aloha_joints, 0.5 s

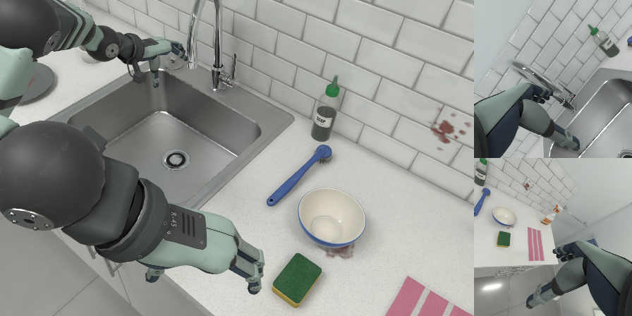R joints 157 1 67 77 75 -34 -16, 468 7 1324, 0 0 -100, 100 0 0, 81, tips 13 -10 103, 18 89 104, 3 90 105, -11 90 102. L joints 142 17 -70 103 -39 18 1, 417 639 1121, 26 23 -94, -72 -61 -34, 81, tips 13 10 103, 17 -89 104, 3 -90 105, -11 -90 102. Torso joints 783. Camera 468 -185 1708, 10 66 -74, 99 -11 4
[2.475, 0.295, -1.214, 1.805, -0.678, 0.315, 0.013, 1.00, 0.013, 0.010, 0.103, 0.017, -0.089, 0.104, 0.003, -0.090, 0.105, -0.011, -0.090, 0.102, 2.744, 0.009, 1.170, 1.340, 1.315, -0.602, -0.271, 1.00, 0.013, -0.010, 0.103, 0.018, 0.089, 0.104, 0.003, 0.090, 0.105, -0.011, 0.090, 0.102, 0.783]

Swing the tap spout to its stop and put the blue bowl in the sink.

[2.394, 0.209, -1.078, 1.716, -0.530, 0.276, 0.201, 1.00, 0.013, 0.010, 0.103, 0.018, -0.089, 0.104, 0.003, -0.089, 0.105, -0.011, -0.090, 0.102, 2.744, 0.008, 1.170, 1.339, 1.315, -0.602, -0.270, 1.00, 0.013, -0.010, 0.103, 0.018, 0.089, 0.104, 0.003, 0.090, 0.105, -0.011, 0.090, 0.102, 0.783]
